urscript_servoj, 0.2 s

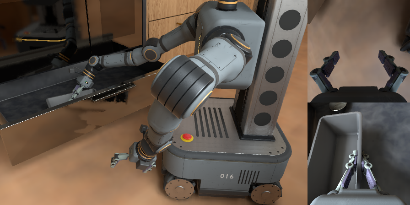R joints 46 15 27 56 -55 117, 715 -260 40, 53 47 -70, 54 -83 -15, 7. L joints -60 117 134 -14 -28 -126, 350 229 76, 44 -31 -84, -89 -25 -38, 106. Torso joints 88. Camera 237 911 760, 4 -85 -52, -100 -6 2
servoj([0.8096, 0.2566, 0.4783, 0.9792, -0.9586, 2.0349]) # right
rq_move(239) # right
servoj([-1.0488, 2.0503, 2.3449, -0.2433, -0.4922, -2.1964]) # left
rq_move(0) # left
set_torso([0.088])

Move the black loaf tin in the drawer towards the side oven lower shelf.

servoj([0.6630, 0.3097, 0.7809, 0.9795, -1.0688, 2.1704]) # right
rq_move(254) # right
servoj([-1.0488, 2.0489, 2.3452, -0.2435, -0.4927, -2.1978]) # left
